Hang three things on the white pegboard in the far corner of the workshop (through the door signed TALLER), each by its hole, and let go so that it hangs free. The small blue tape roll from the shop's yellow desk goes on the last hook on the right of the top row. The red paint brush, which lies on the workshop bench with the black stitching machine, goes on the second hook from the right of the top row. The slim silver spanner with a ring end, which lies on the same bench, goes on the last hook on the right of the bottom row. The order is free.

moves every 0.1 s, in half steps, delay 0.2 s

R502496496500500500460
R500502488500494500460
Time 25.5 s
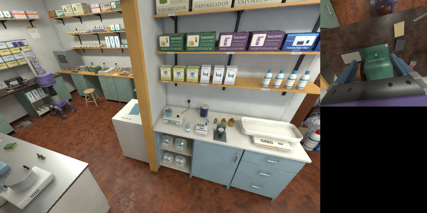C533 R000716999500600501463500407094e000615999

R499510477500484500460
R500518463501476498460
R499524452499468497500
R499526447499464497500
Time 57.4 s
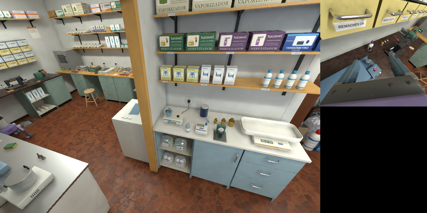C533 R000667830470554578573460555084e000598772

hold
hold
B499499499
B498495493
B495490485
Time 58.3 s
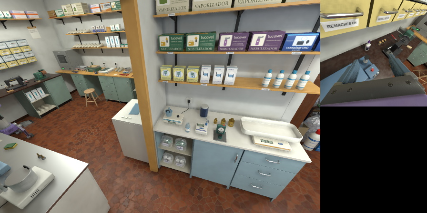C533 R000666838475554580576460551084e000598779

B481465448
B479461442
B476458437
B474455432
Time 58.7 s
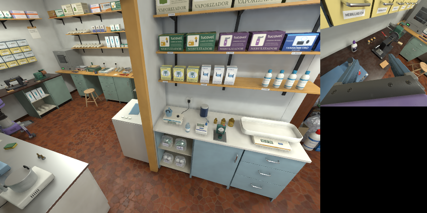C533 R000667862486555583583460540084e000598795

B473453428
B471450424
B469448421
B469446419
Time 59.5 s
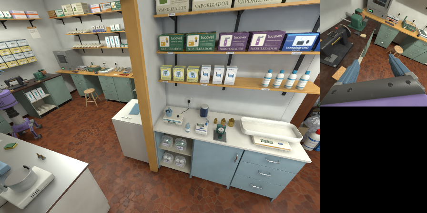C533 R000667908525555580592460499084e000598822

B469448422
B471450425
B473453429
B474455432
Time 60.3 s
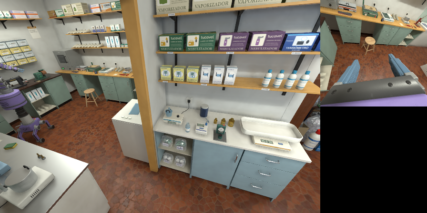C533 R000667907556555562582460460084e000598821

B487476464
B489481471
B493486480
B496491488
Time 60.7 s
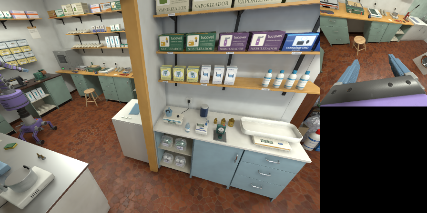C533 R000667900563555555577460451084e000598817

hold
B500498496
B501496491
B502493483
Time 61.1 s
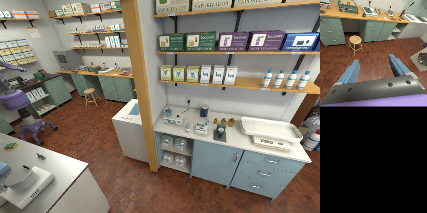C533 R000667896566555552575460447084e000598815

B502489477
B503486471
B503483464
B503481458
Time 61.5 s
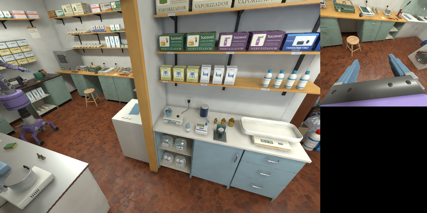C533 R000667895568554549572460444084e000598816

B503479452
B504477447
B505474442
B505472438
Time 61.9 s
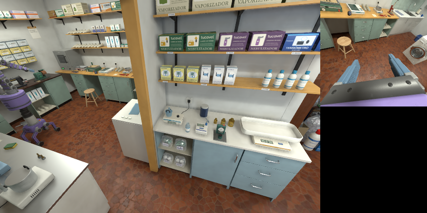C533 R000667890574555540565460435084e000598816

B504470434
B504468429
B505467426
B505466423
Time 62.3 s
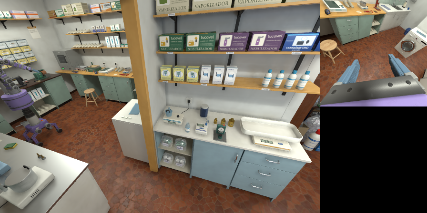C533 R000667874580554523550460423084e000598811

B505464420
B505463419
B506462417
B505462417
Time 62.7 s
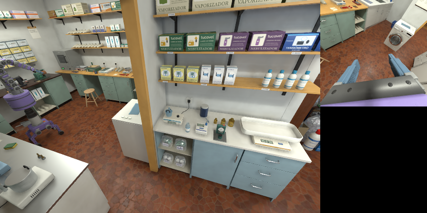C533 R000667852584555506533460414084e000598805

B505462416
B505462416
B505463416
B505463417
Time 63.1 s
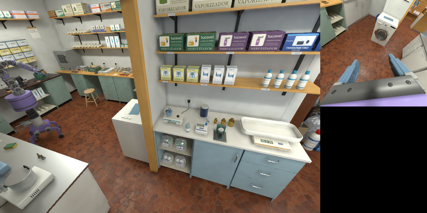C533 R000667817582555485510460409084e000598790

B505464421
B505465423
B505466425
B505467427
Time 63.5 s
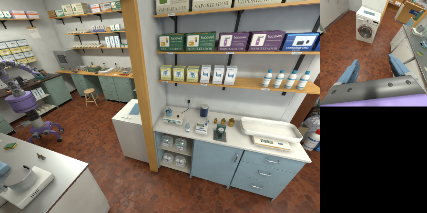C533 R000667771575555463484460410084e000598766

B505469431
B504471435
B504473441
B504475445
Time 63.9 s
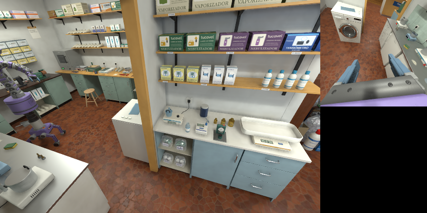C533 R008667736566555449467460414084e000598751

B504478451
B503480455
B503483461
B503486468
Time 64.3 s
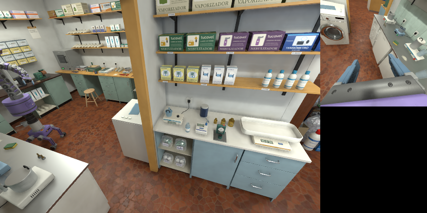C533 R008667705557555438453460421084e000598734

B502488474
B501491480
B501494487
B501497494
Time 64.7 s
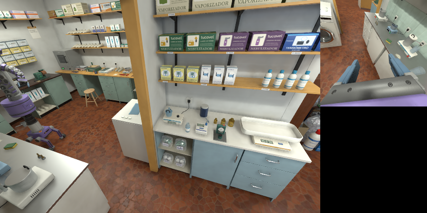C533 R006667686550555433445460427084e000598724

hold
hold
hold
hold
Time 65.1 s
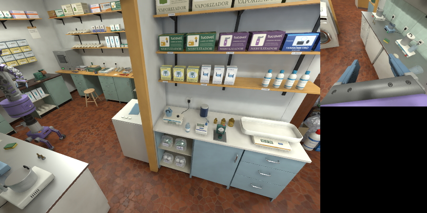C533 R005667681548555432443460428084e000598722

hold
hold
hold
B502500500
B506499499
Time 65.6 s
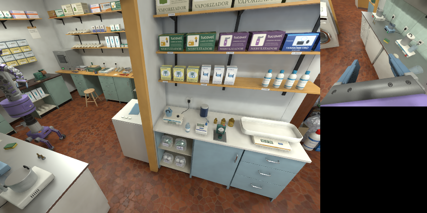C533 R006667682548555432443460428084e000598722

B510497499
B513496498
B517496498
B521495497
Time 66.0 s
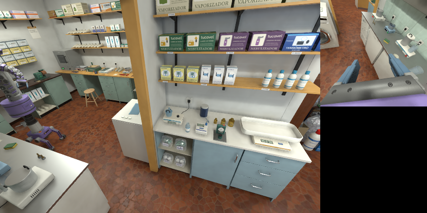C533 R008667681548554431443460428084e000598721

B525494497
B528493497
B531492496
B534491496
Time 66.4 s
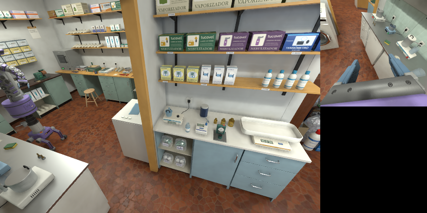C533 R017666677548554431442460429084e000598716

B538490495
B541489495
B544489495
B547488494
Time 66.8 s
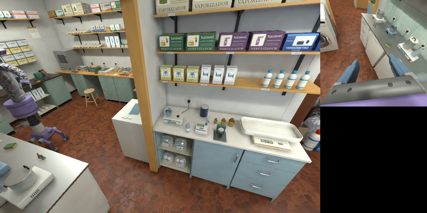C533 R030666671547554430442460429084e000598712

B550487493
B553486493
B556485493
B558485493
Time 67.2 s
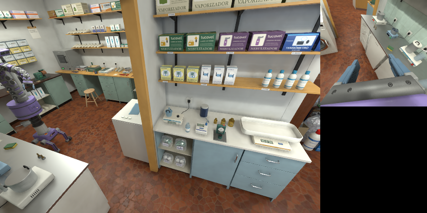C533 R049667661546554430440460430084e000598703

B559485493
B562484492
B564483492
B566483492
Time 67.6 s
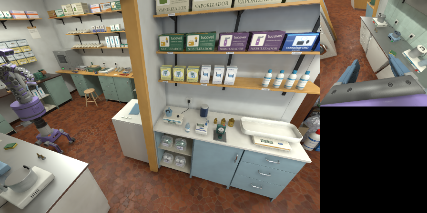C533 R072666648544554429439460432084e000598693

B567483492
B568482491
B569482491
B570482491
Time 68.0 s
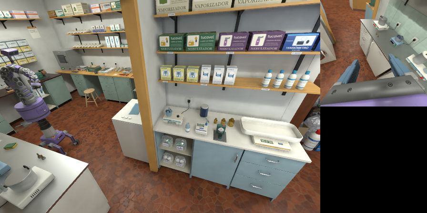C533 R098667634542554428437460433084e023598680

B572481491
B573481491
B573481491
B573481491
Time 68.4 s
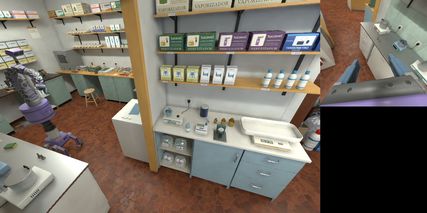C533 R129666615540554426435460435084e059598662

B573481491
B573481491
B572481491
B572481491
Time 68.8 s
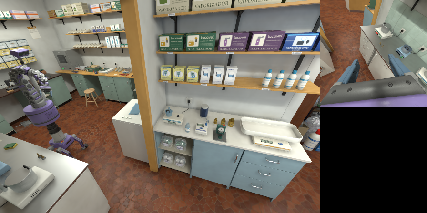C533 R154666599538554425433460437084e081598650

B571481491
B570482492
B569482492
B567482491
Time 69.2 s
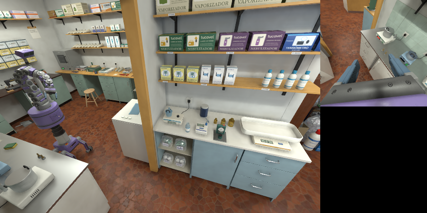C533 R181667581536555424432460439084e110598633

B566482491
B564483492
B562484493
B561485493
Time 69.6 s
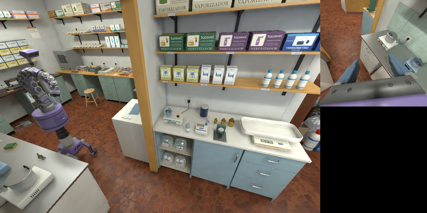C533 R206667563534554423430460441084e137598617

B558485493
B556485493
B553486493
B550487493
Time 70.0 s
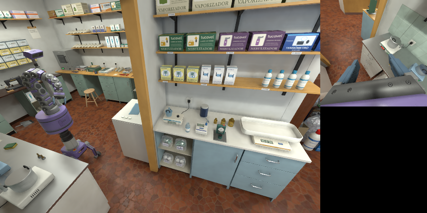C533 R229667546532554423429460442084e160598602

B548488494
B545488494
B542489495
B540490495
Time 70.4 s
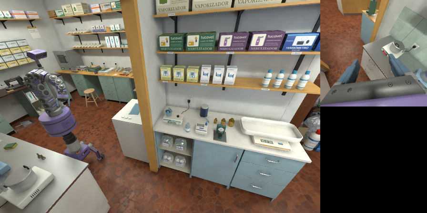C533 R247667532531555422428460444084e180598589

B536491496
B531492496
B528493496
B526494497
